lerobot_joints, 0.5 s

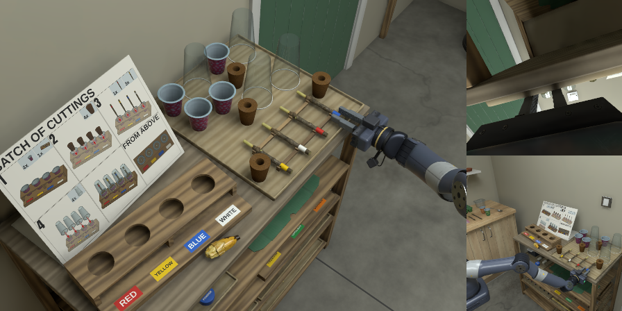R joints 38 91 32 -62 -50 -132, 778 -368 26, 100 8 -5, -8 100 0, 27. Torso joints 492. Base. Camera 273 550 1139, 43 -43 -79, -70 -71 1
{"j1.pos": 37.9, "j2.pos": 91.2, "j3.pos": 32.4, "j4.pos": -61.8, "j5.pos": -50.0, "j6.pos": -132.4, "grip.pos": 25, "t1.pos": 492.2, "forward.pos": 0.0, "left.pos": 0.0, "turn_left.pos": 0.0}

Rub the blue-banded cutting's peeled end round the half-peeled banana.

{"j1.pos": 37.9, "j2.pos": 91.3, "j3.pos": 32.2, "j4.pos": -61.8, "j5.pos": -49.9, "j6.pos": -132.4, "grip.pos": 0, "t1.pos": 492.2, "forward.pos": -0.1, "left.pos": 0.0, "turn_left.pos": 0.0}
